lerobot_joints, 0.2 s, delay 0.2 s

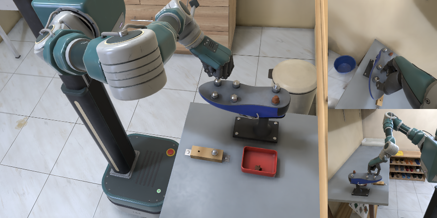R joints 117 29 -116 135 -118 79 -64, 419 -17 229, 0 0 -100, 100 -9 0, 15, tips 15 26 124, 15 68 125, 6 44 74, -10 40 66, -21 39 60. Torso joints 723. Base. Camera 545 -635 896, -29 55 -78, 95 28 -16
{"j1.pos": 116.8, "j2.pos": 28.6, "j3.pos": -115.6, "j4.pos": 135.2, "j5.pos": -117.6, "j6.pos": 79.1, "j7.pos": -64.1, "grip.pos": 16, "thumb_x.pos": 15.1, "thumb_y.pos": 25.7, "thumb_z.pos": 123.9, "index_x.pos": 15.4, "index_y.pos": 67.8, "index_z.pos": 125.1, "middle_x.pos": 6.5, "middle_y.pos": 43.5, "middle_z.pos": 74.4, "ring_x.pos": -9.5, "ring_y.pos": 40.1, "ring_z.pos": 66.2, "little_x.pos": -20.9, "little_y.pos": 39.4, "little_z.pos": 59.6, "t1.pos": 723.3, "forward.pos": 0.0, "left.pos": 0.0, "turn_left.pos": 0.0}

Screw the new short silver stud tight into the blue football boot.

{"j1.pos": 116.7, "j2.pos": 43.2, "j3.pos": -121.9, "j4.pos": 134.3, "j5.pos": -121.5, "j6.pos": 46.3, "j7.pos": -113.7, "grip.pos": 16, "thumb_x.pos": 15.2, "thumb_y.pos": 25.4, "thumb_z.pos": 123.9, "index_x.pos": 15.2, "index_y.pos": 68.1, "index_z.pos": 125.1, "middle_x.pos": 6.3, "middle_y.pos": 43.7, "middle_z.pos": 74.2, "ring_x.pos": -10.1, "ring_y.pos": 40.2, "ring_z.pos": 66.2, "little_x.pos": -21.5, "little_y.pos": 39.4, "little_z.pos": 59.7, "t1.pos": 723.6, "forward.pos": -0.2, "left.pos": 0.0, "turn_left.pos": 0.0}
